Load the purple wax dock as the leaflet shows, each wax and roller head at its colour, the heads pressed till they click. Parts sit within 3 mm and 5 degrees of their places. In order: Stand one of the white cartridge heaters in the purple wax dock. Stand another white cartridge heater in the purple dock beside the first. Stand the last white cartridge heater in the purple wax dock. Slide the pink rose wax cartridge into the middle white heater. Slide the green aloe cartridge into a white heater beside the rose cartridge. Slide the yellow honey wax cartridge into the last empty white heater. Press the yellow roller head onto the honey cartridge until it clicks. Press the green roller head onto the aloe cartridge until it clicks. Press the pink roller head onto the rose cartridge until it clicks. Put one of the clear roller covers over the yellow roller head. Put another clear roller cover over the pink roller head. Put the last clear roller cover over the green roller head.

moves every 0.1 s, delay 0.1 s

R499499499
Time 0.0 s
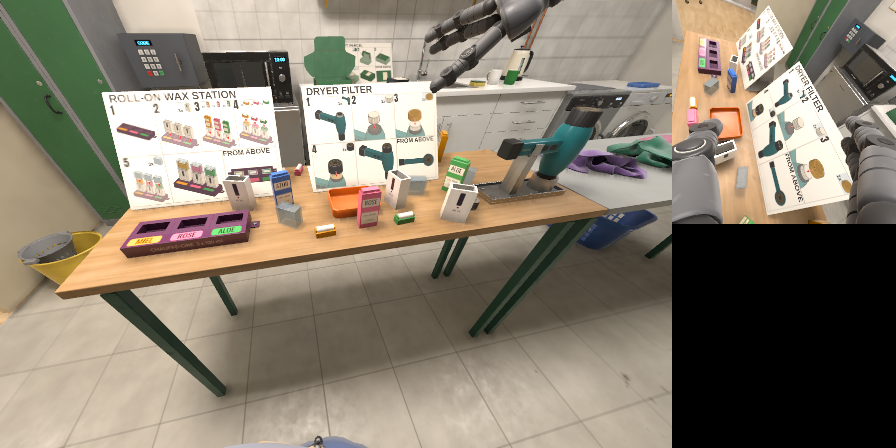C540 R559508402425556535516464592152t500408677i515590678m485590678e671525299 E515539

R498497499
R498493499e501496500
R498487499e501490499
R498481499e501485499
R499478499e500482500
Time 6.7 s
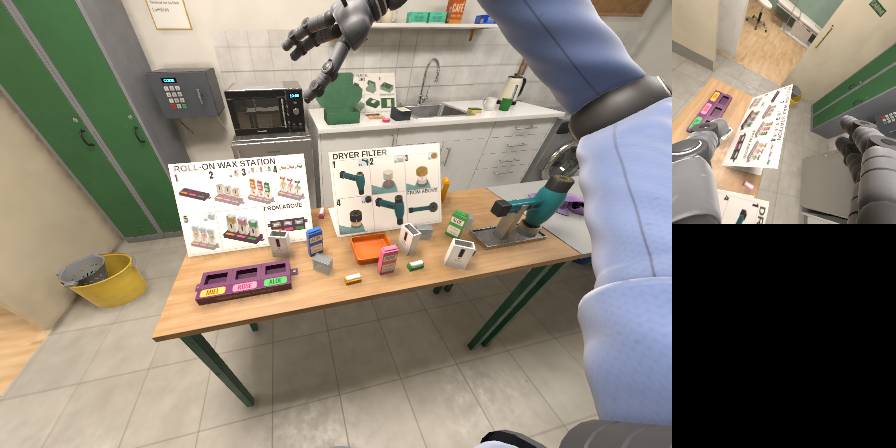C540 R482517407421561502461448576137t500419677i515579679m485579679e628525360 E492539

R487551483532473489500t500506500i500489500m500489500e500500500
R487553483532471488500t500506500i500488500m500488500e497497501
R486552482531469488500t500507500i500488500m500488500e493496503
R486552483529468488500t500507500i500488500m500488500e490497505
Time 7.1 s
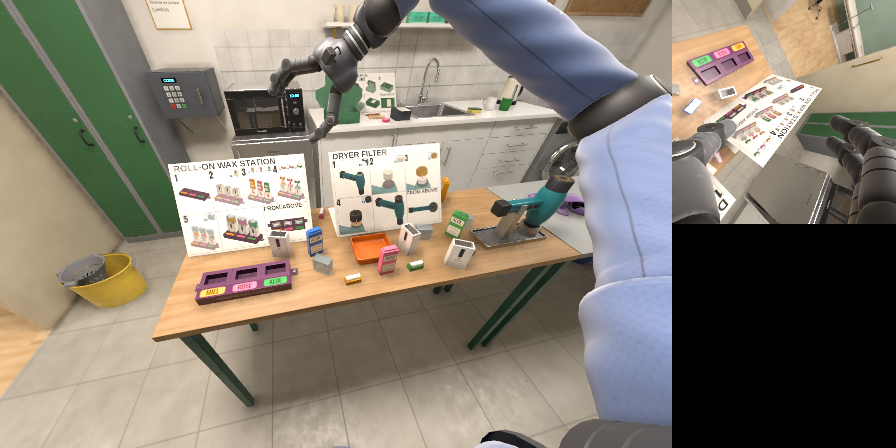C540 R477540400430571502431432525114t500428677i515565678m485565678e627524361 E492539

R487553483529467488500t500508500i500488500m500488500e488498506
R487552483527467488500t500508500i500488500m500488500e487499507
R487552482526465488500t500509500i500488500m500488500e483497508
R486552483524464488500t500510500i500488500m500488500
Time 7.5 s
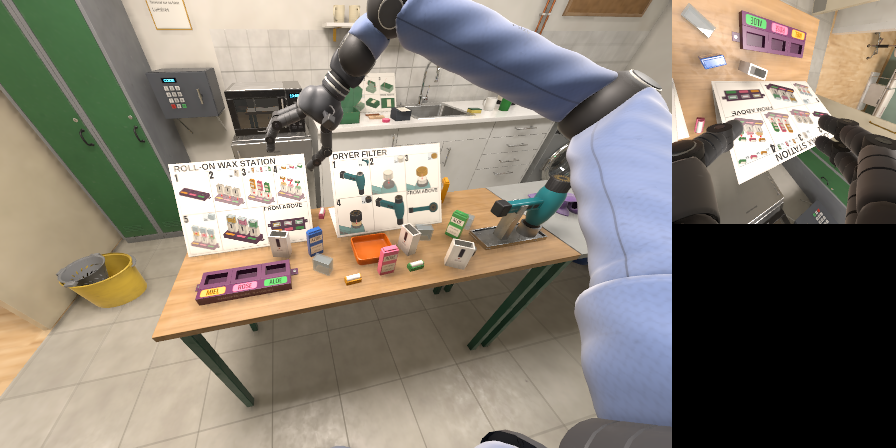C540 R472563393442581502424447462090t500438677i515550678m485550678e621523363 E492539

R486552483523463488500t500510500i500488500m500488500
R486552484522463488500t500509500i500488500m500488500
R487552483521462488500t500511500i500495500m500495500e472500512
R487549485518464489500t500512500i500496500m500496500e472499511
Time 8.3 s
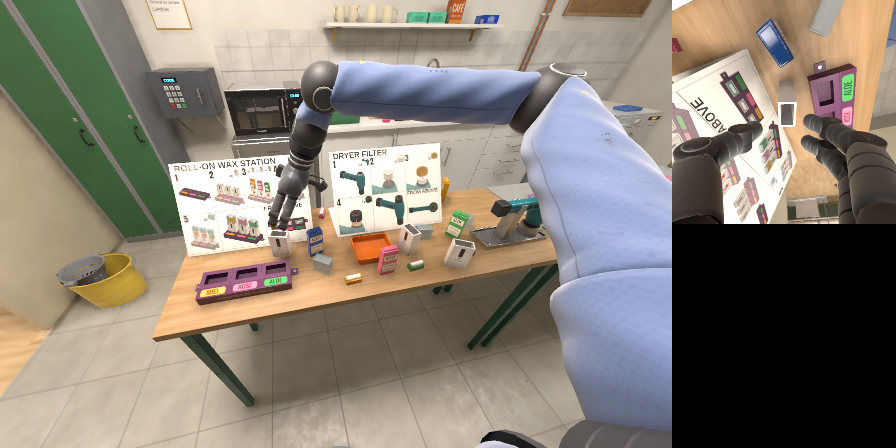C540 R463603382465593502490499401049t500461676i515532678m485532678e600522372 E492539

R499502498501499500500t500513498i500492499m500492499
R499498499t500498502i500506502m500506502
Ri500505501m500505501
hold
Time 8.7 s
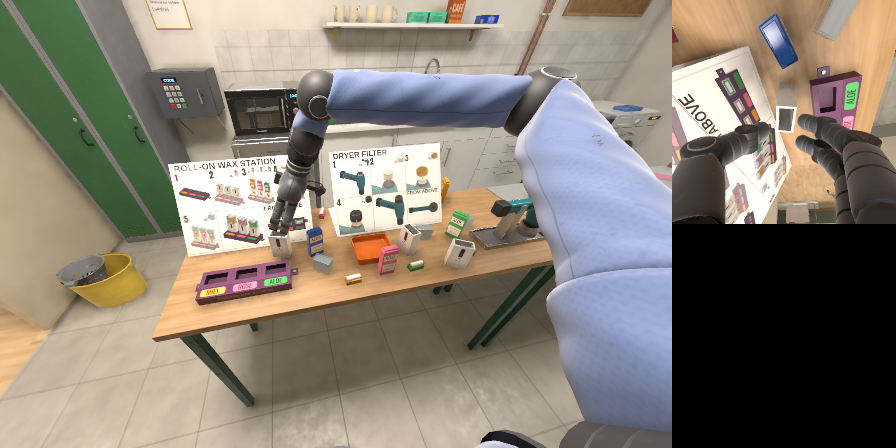C540 R463604382465594503492500400037t500469676i515529678m485529678e600523372 E492539

hold
R498499498
R498498498
R498498498
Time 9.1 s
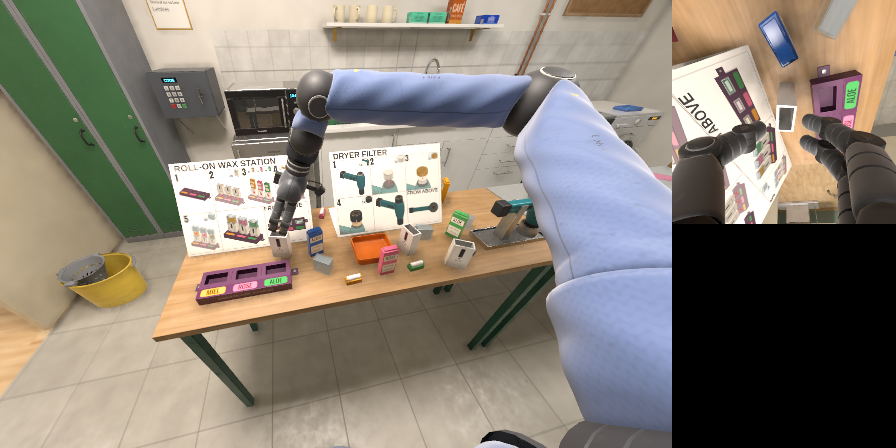C540 R462604382465594503492500400044t500466677i515533678m485533678e600523372 E492539

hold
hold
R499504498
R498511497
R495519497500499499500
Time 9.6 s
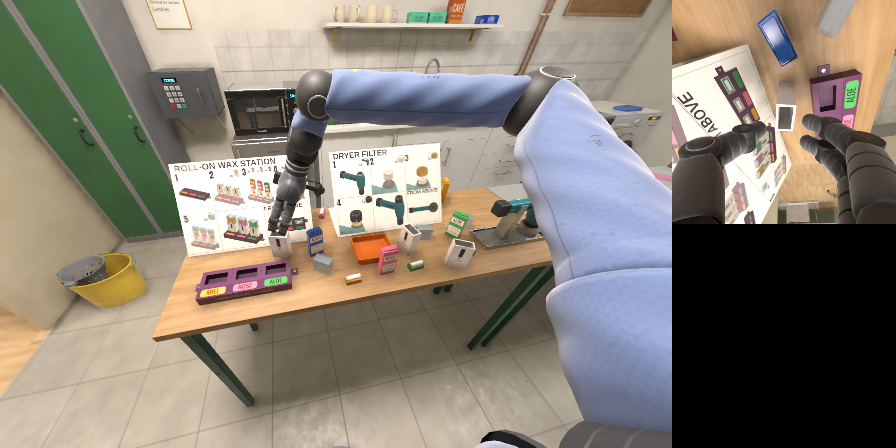C540 R462606382465594503492500400044t500466677i515533678m485533678e599524373 E492539

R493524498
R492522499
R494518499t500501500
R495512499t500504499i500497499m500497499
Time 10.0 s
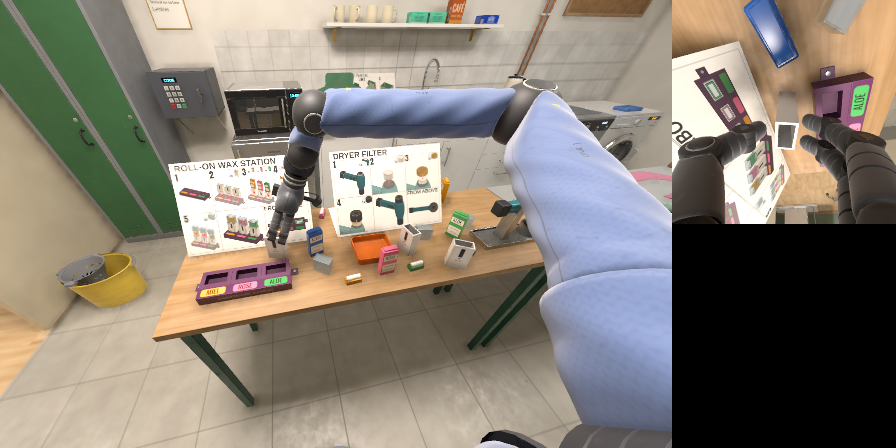C540 R460615381466594502493500400044t500466677i515533678m485533678e596530375 E492539

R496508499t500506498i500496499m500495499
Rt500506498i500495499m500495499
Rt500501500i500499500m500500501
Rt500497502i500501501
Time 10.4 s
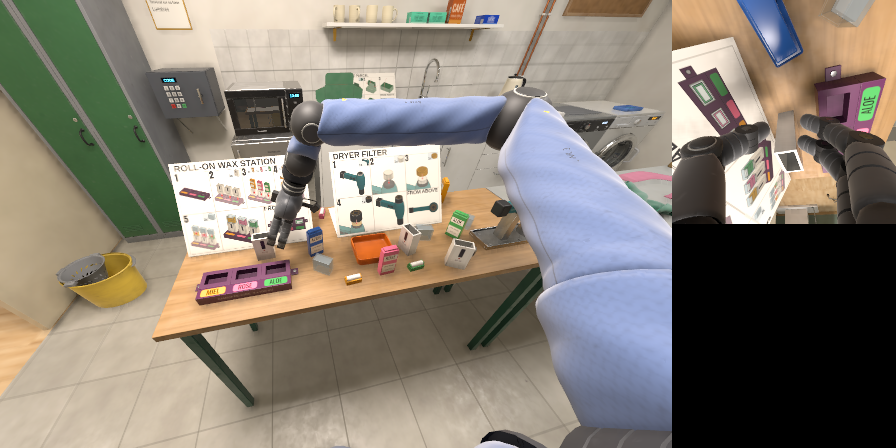C540 R459618381466594502493500400036t500471675i515529677m485529678e595531375 E492539

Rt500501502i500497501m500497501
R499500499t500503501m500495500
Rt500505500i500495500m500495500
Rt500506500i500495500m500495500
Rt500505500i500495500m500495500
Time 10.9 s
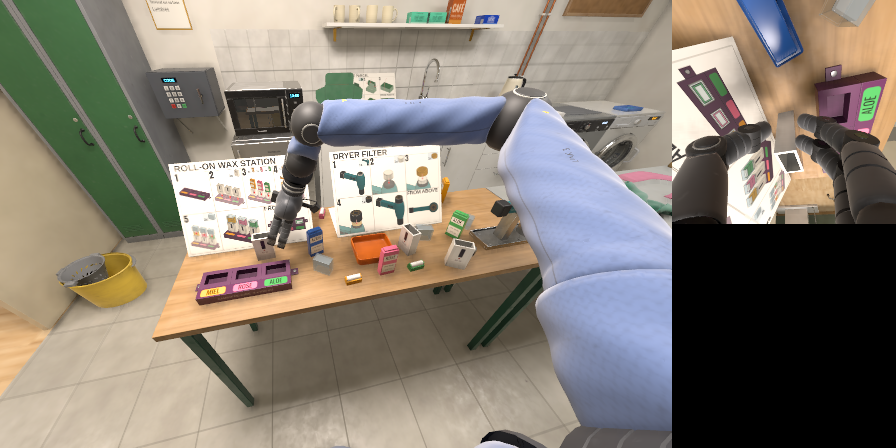C540 R459619381466594502493500400029t500474677i515525678m485525678e595531375 E492539

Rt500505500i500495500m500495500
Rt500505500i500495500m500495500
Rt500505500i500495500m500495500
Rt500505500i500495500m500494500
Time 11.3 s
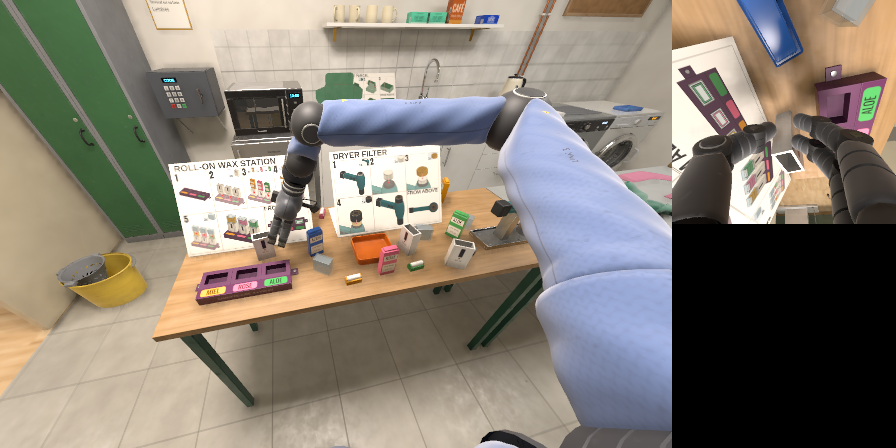C540 R459618381466594502493500400017t500480677i515519678m485520678e595531375 E492539

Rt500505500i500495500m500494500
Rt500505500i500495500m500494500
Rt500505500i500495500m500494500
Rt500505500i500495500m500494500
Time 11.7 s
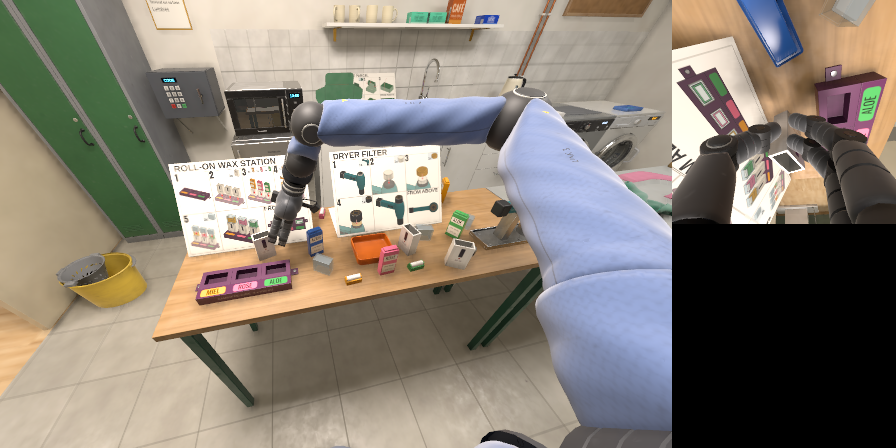C540 R459618381466594502493500400004t500487677i515513678m485513679e595531375 E492539

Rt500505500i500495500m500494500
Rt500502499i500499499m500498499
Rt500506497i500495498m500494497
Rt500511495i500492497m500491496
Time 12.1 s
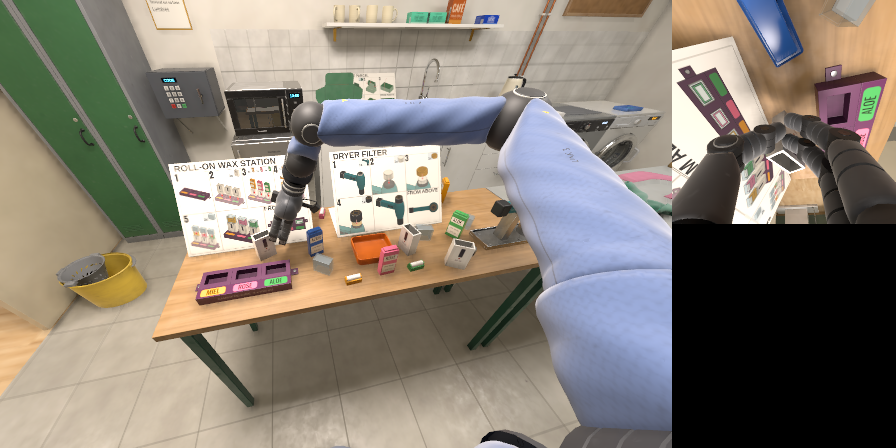C540 R459618381466594502493500400000t500491676i515509678m485508678e595531375 E492539

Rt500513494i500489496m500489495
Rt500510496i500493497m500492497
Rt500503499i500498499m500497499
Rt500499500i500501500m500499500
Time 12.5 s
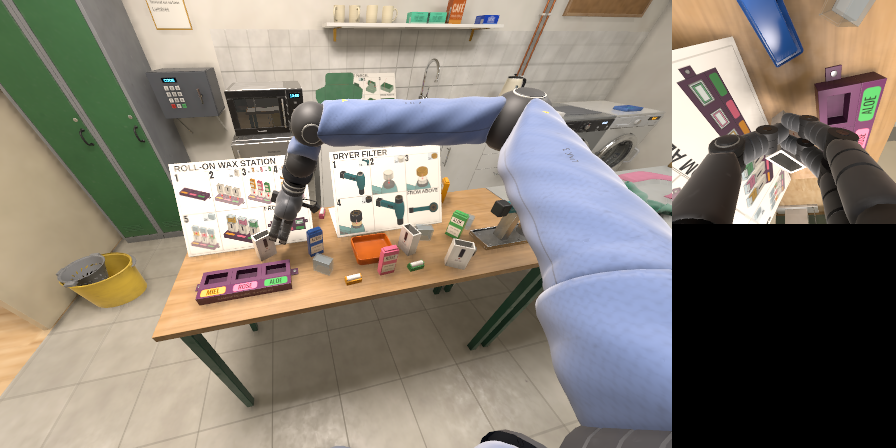C540 R459618381466594502493500400000t500495675i515506677m485505677e595531375 E492539

R499498499t500499500m500499500
R500494498t500492501i500507501m500507501
R500490498t500481502i500518502m500519501e503493498
R500485499500498500500t500475501i500524501m500525500
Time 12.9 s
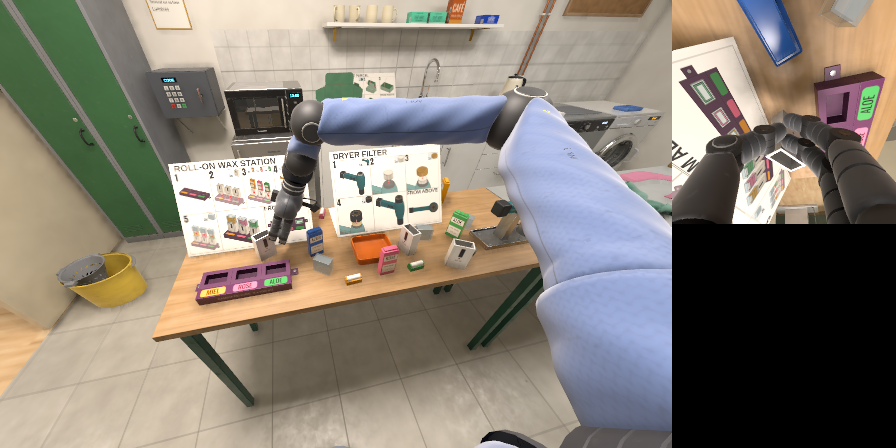C540 R459617381465594502493500400005t500485677i515514678m485513678e596530375 E492539

R500483500500494500500t500480500i500519500m500520500
R499480501500484500500
R496480502500474500500
R489482503500468500500i500502500
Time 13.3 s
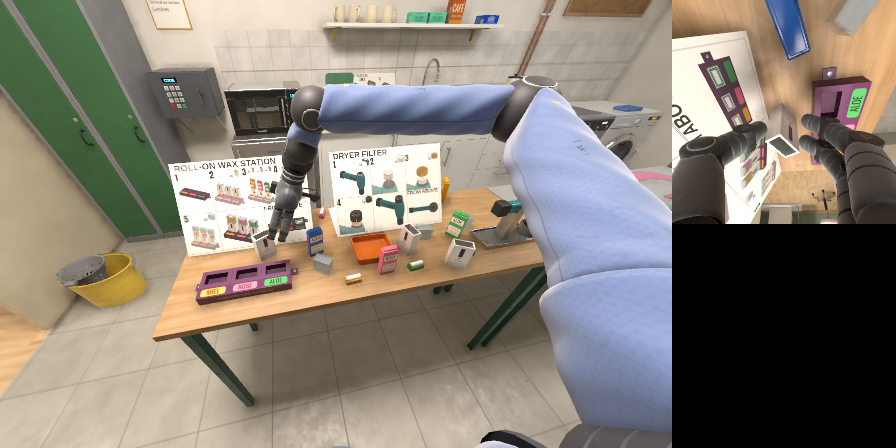C540 R459609382466594495515500401044t500466677i515532678m485532678e595525374 E492539

R484485504500466500500e474485503
R481490505500468500500e469483503
R481493505500472500500
R486497503500480500500
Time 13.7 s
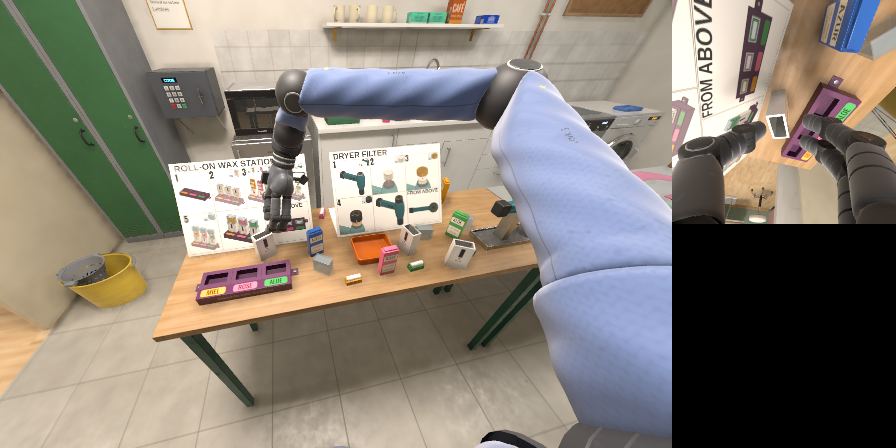C540 R452605384471593479557500418045t500465677i515533678m485533678e583519375 E492539

R491498502500489500500
R496499500501495500500
R498498499
hold
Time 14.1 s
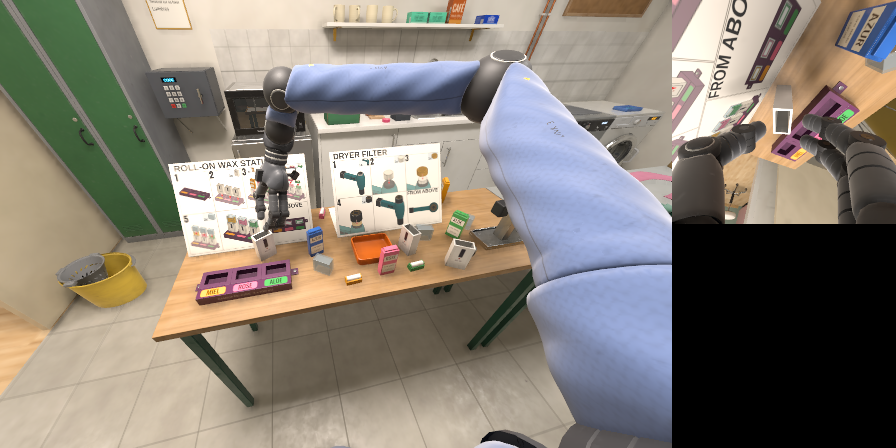C540 R450605384473594477566500425045t500465677i515533678m485533678e578517375 E492539

hold
R497504498
R495511496
R493519494
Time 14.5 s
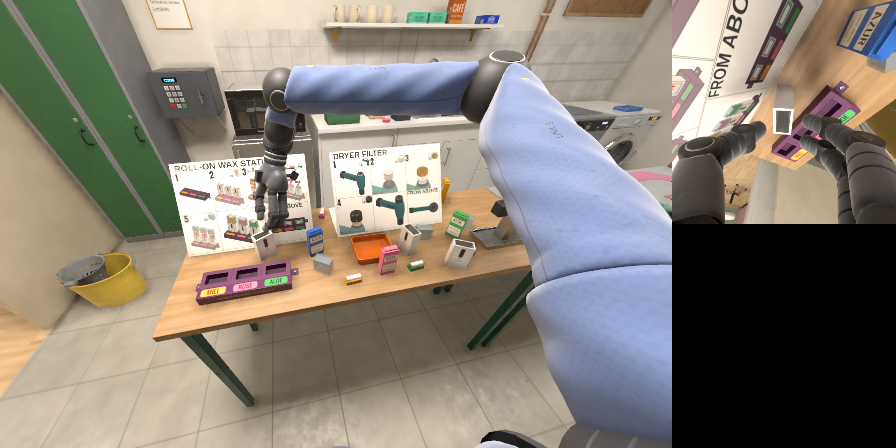C540 R449607384473594477566500424045t500465677i515533678m485533678e577518376 E492539

R492523493500500501500
R493521494
R495517494500500500500m500499500
R496512495t500504499i500497499m500496499
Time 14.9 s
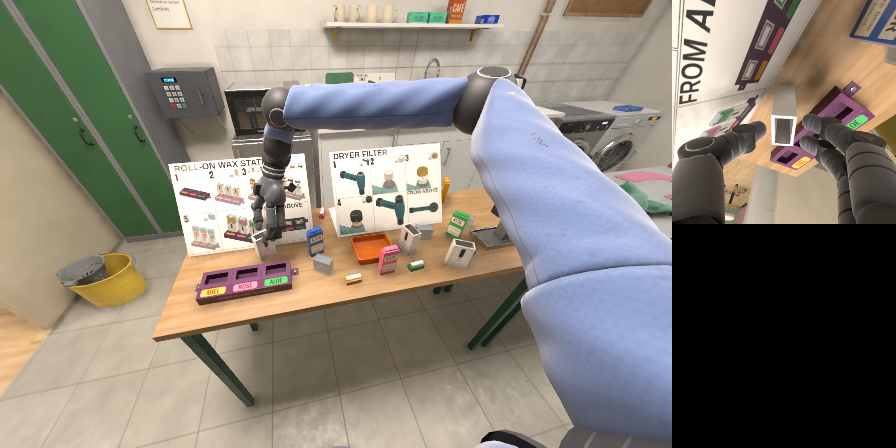C540 R446616382473593477566500425045t500465677i515533678m485533678e576524377 E492539

R496508496t500503500i500498500m500498500
R498503498t500505499i500496499m500496499
Rt500500501i500499500m500500501
Rt500503500i500497500m500496500
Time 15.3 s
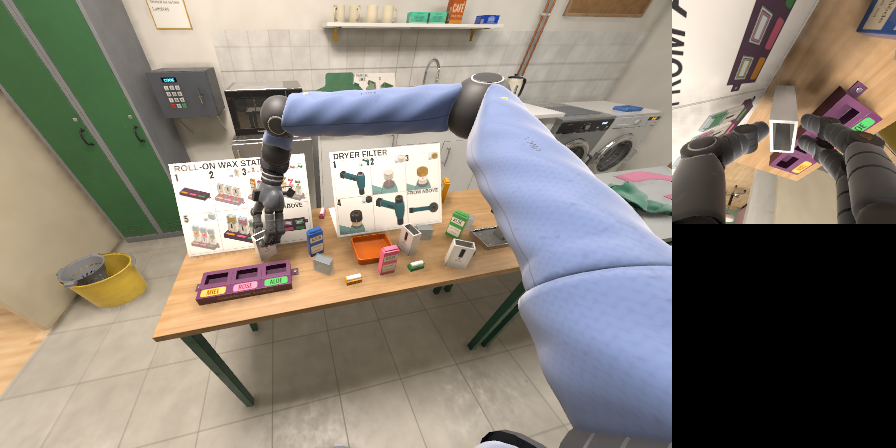C540 R446618381473593477566500425038t500469676i515530677m485529678e575526378 E492539

R499500499t500504501i500497501m500496501
Rt500505500i500496501m500495500
Rt500505500i500496500m500495500
Rt500501500i500495500m500494500
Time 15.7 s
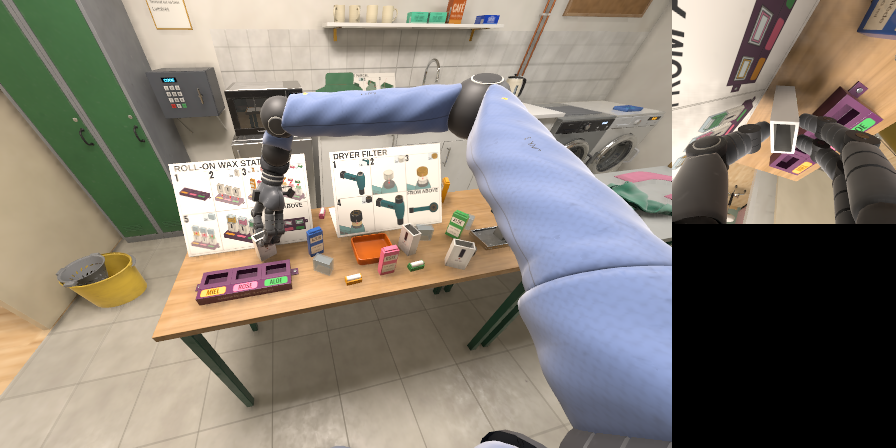C540 R446618381473593477566500425030t500473677i515526678m485525679e575526378 E492539

Ri500495500m500499500
Rt500504499i500498500m500497499
Rt500510497i500496498m500494497
Rt500516495i500492497m500489496
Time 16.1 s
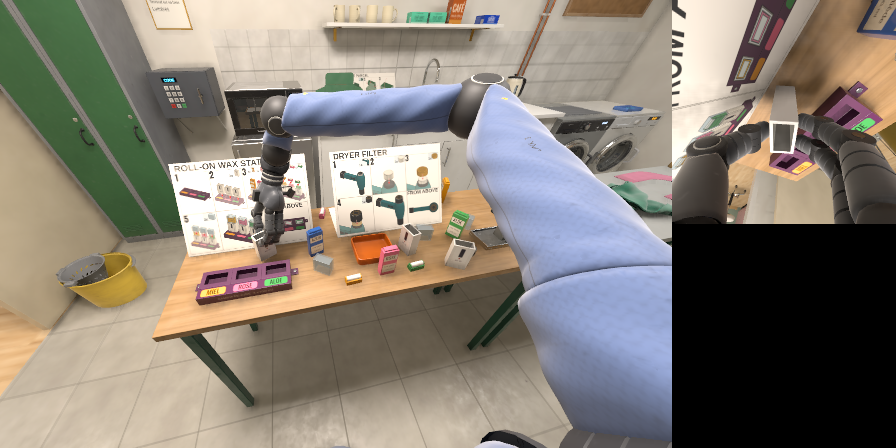C540 R446618381473593477566500425028t500474677i515524678m485524678e575526378 E492539

Rt500516494i500490496m500488496
Ri500489496m500487496
hold
hold
R500492498
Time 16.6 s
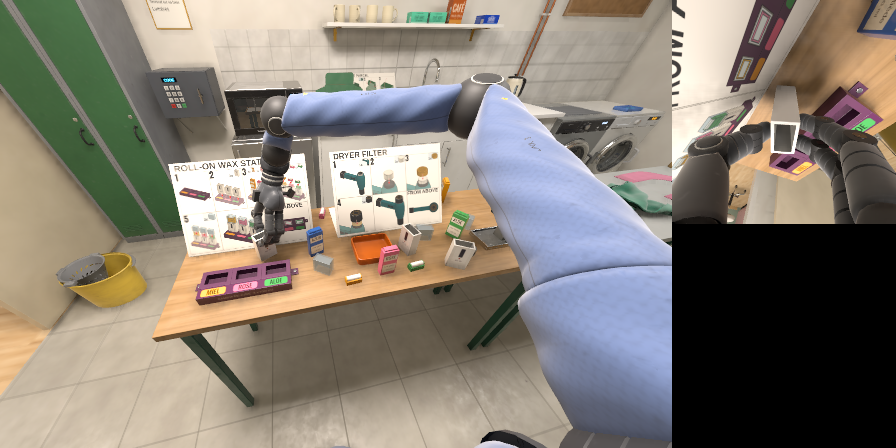C540 R446619381473593477566500425027t500475676i515524678m485524678e575526378 E492539

R498484497
R490475489500504500500
R481470478500510500500
R471469467500516500500e488490499
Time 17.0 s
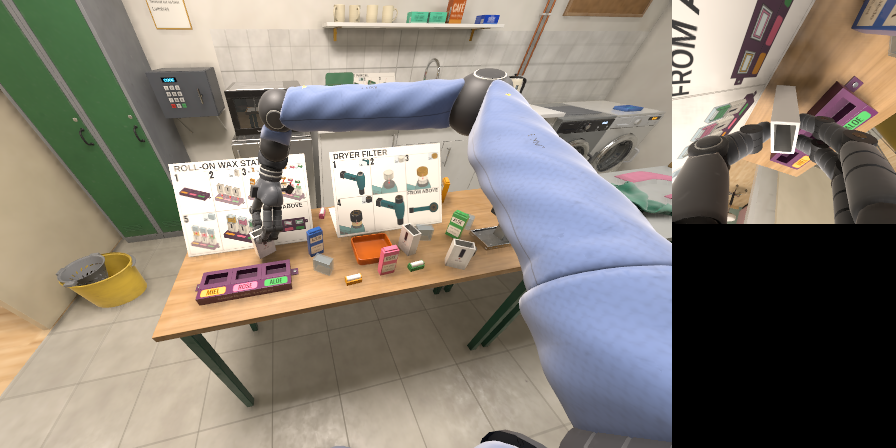C540 R443612378472593478562500422027t500475676i515524678m485524678e574522377 E492539

R465472461500519500500
R461483457500520500500
R461495457500520500500
R465503462500517501500
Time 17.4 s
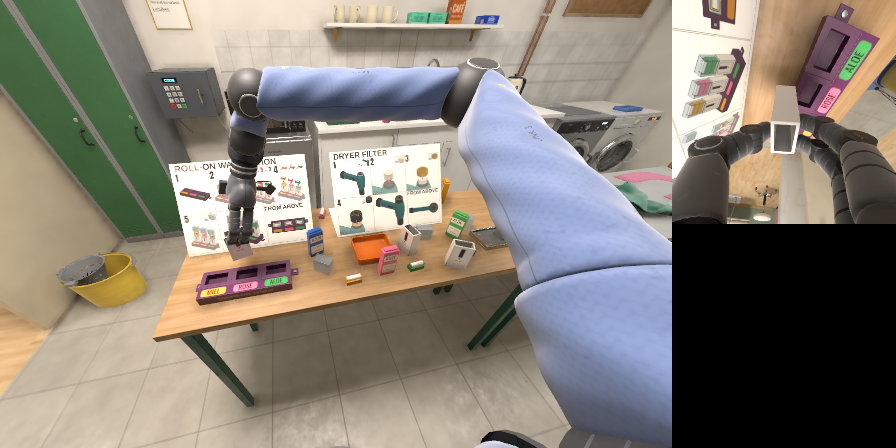C540 R429603363467594487539501408027t500475676i515524678m485524678e563520377 E492539

R472506468500514501500
R481508478500509501500
R489508487500505500500
R495505494
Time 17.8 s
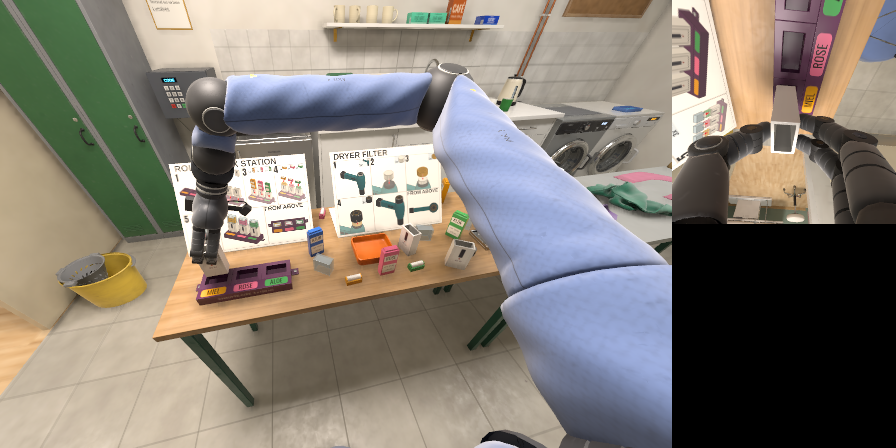C540 R419606351465593493522501402027t500475676i515524678m485524678e554523378 E492539

hold
hold
hold
R499502499499499501500e504504501
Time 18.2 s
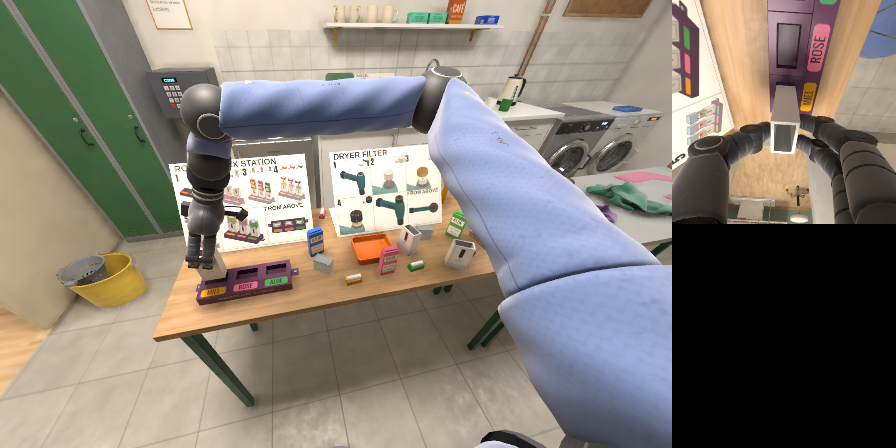C540 R418607351465594493521501402027t500475676i515524678m485524678e553523378 E492539

R498505500498498501500e505508502
R499507500e504509502
R499508500e502508502
R499508499
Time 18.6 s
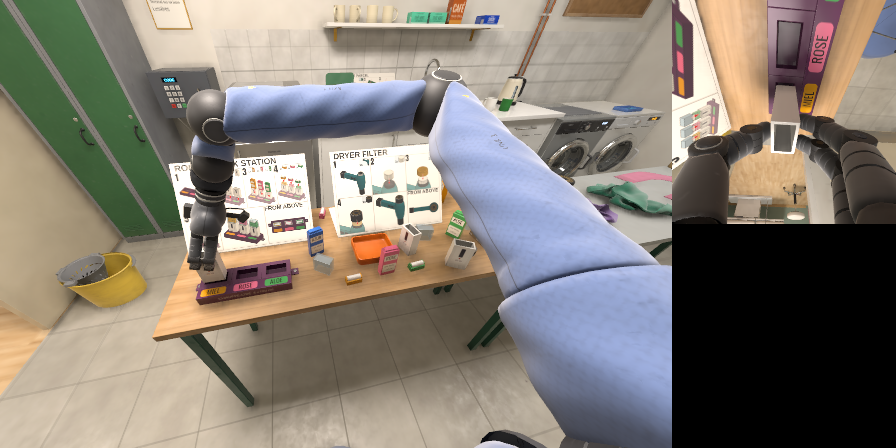C540 R418610351465593491523499403027t500475676i515524678m485524678e554525378 E492539

R499507499
R500508499
R500509499
R499509498
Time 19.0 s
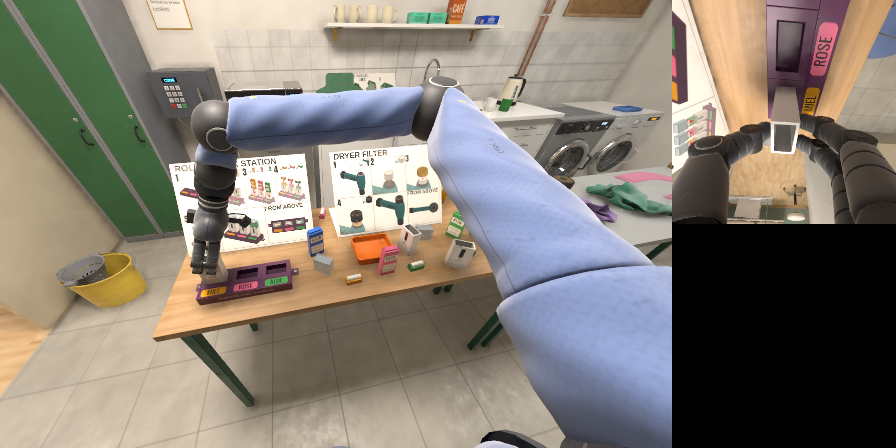C540 R418614351464593491523499403027t500475676i515524678m485524678e554528379 E492539

R499507498
hold
R500500499
hold
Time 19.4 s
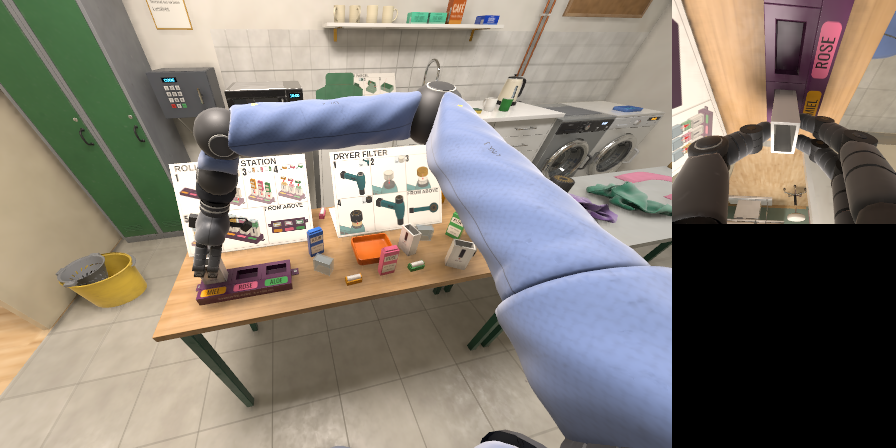C540 R418616351464593491523499403027t500475676i515524678m485524678e554529379 E492539

hold
R499500499t500507498i500494498m500493498
Rt500500501i500499500m500499500
Rt500499500i500501500m500502500
Rt500498500i500503500m500503500
Rt500497499i500504500m500504500
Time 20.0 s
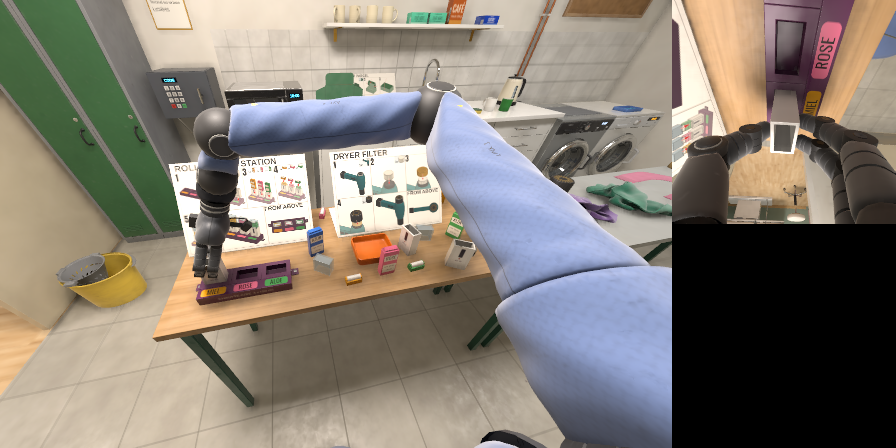C540 R418616351464593491523499403030t500473677i515526678m485526678e553529379 E492539

R499500499t500492500i500508500m500508500
Rt500493500i500506500
hold
hold
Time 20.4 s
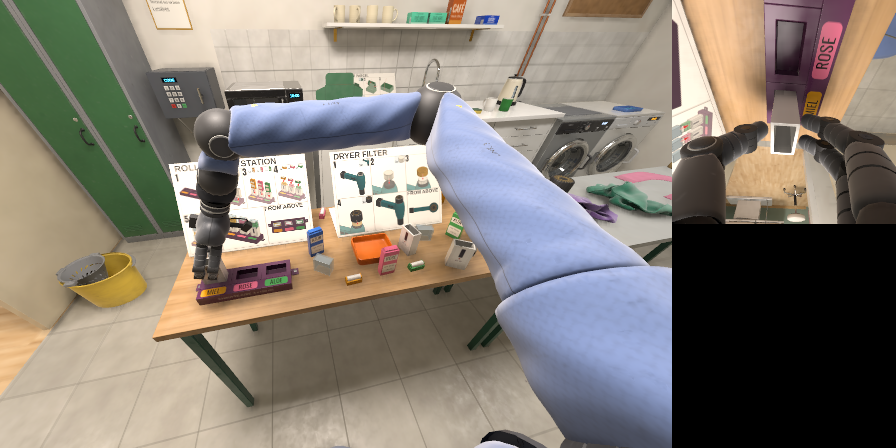C540 R418617351465593491523499403044t500466677i515533678m485533678e553530379 E492539

hold
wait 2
R501491499
R505482500500501500500
R520475503500504500500
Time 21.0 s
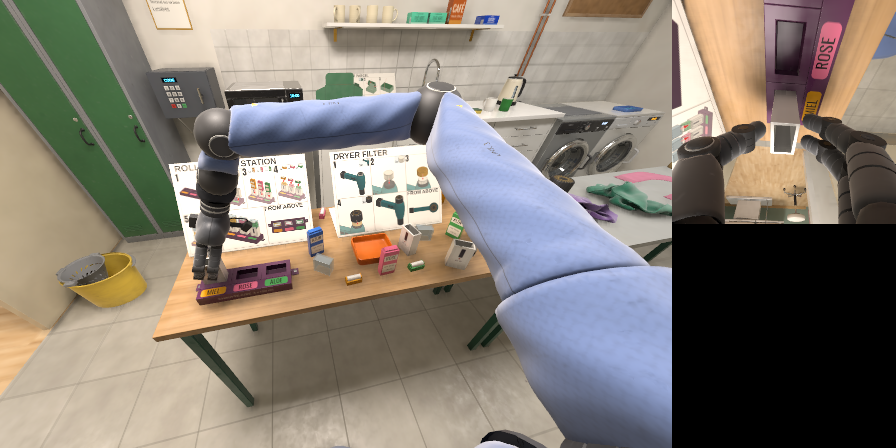C540 R418614351464593491523499403046t500465677i515533678m485534678e555528379 E492539

R538474506500508500500m500499500
R553477509500513500500e555489495
R561484510500517499500e561491493
R563489511500518499500e563494490
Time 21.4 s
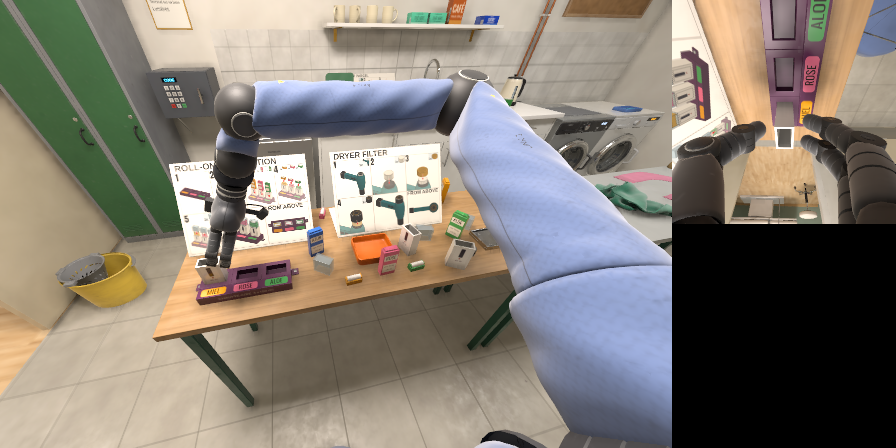C540 R436605355463593496508500400046t500465677i515533678m485533678e576523377 E492539

R564492511500518499500e564496487
R566495511500518498500
R566497511499518498500
R565498512499518499500
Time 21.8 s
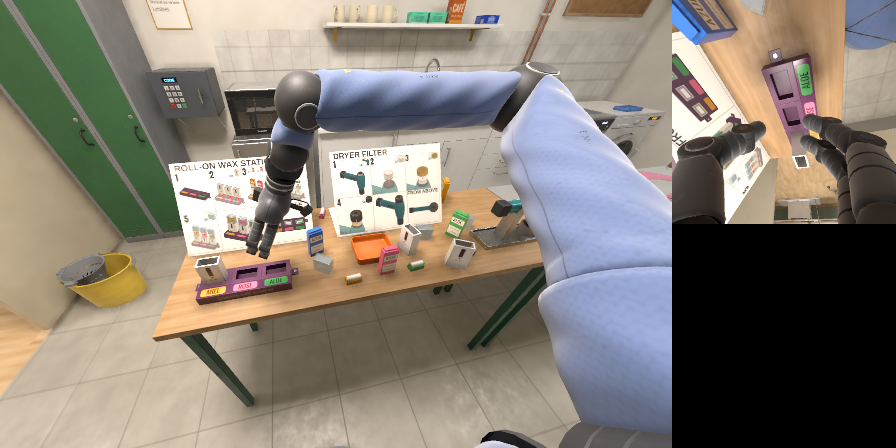C540 R463602360464593506482500402046t500465677i515533678m485533678e602522371 E492539

R564499512500518499500e561502476
R566499512500519498500e559501473
R565498511499519498500e558502470
R564499511499518498500e558505468
